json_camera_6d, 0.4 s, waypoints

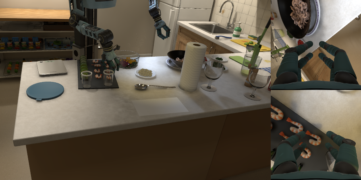R -149 -135 1471, 8 76 64, 74 38 -55, 53, tips 19 -34 131, 19 35 131, -19 34 131, -19 -35 131. L 245 -431 1894, 44 88 17, -75 26 60, 15, tips 19 16 131, 19 -15 131, -19 -16 131, -19 15 131. Base. Camera 1570, 9 -88 -47
{"right": {"position": [-0.149, -0.135, 1.471], "rotation": [0.663, -0.522, 0.536, 0.744, 0.379, -0.551], "gripper": 0.053, "thumb": [0.019, -0.034, 0.131], "index": [0.019, 0.035, 0.131], "middle": [-0.019, 0.034, 0.131], "ring": [-0.019, -0.035, 0.131]}, "left": {"position": [0.245, -0.431, 1.894], "rotation": [-0.484, 0.396, -0.780, -0.755, 0.262, 0.601], "gripper": 0.015, "thumb": [0.019, 0.016, 0.131], "index": [0.019, -0.015, 0.131], "middle": [-0.019, -0.016, 0.131], "ring": [-0.019, 0.015, 0.131]}, "base": [0.000, 0.000, 0.000]}

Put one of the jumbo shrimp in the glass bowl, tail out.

{"right": {"position": [-0.154, -0.097, 1.494], "rotation": [0.665, -0.516, 0.540, 0.742, 0.375, -0.555], "gripper": 0.054, "thumb": [0.019, -0.035, 0.131], "index": [0.019, 0.036, 0.131], "middle": [-0.019, 0.035, 0.131], "ring": [-0.019, -0.034, 0.131]}, "left": {"position": [0.245, -0.431, 1.895], "rotation": [-0.484, 0.396, -0.781, -0.755, 0.263, 0.601], "gripper": 0.015, "thumb": [0.019, 0.016, 0.131], "index": [0.019, -0.016, 0.131], "middle": [-0.019, -0.016, 0.131], "ring": [-0.019, 0.016, 0.131]}, "base": [0.000, 0.000, 0.000]}
